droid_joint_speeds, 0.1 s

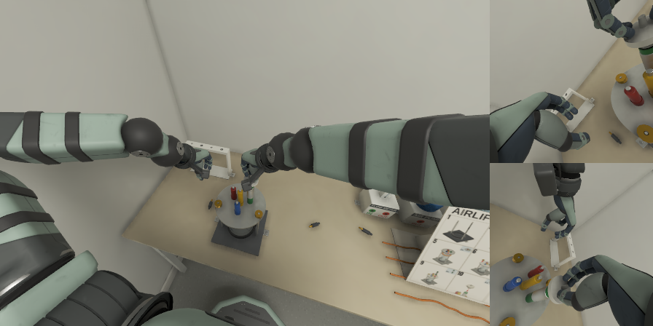R joints 156 -8 40 109 5 -9 -11, 440 93 321, 2 0 -100, 71 71 2, 14, tips 13 26 104, 20 53 105, 5 53 105, -8 34 56. L joints 152 53 38 132 56 9 -21, 448 252 279, 0 1 -100, -100 1 0, 34, tips 13 -16 105, 20 -62 105, 5 -63 105, -8 -34 55. Torso joints 744. Base. Camera 129 24 717, 66 19 -73, 28 -96 0

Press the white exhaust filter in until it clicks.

[-0.05, -0.03, -0.01, 0.01, 0.00, 0.06, -0.01, 0.81, 0.000, 0.000, 0.000, 0.000, 0.000, 0.000, 0.000, 0.000, 0.000, 0.000, 0.000, 0.000, -0.01, 0.00, 0.00, -0.02, -0.01, 0.00, -0.02, 0.58, 0.000, 0.000, 0.000, 0.000, 0.000, 0.000, 0.000, 0.000, 0.000, 0.000, 0.000, 0.000, -0.001, 0.000, 0.000, 0.00]
